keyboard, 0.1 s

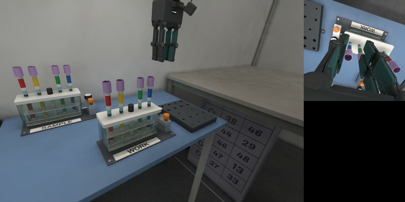R 40 40 470, -1 100 0, -82 -1 -58, 31. Camera 1244, 2 40 92, 100 -6 0

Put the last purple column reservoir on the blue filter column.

> d6 r1 s8
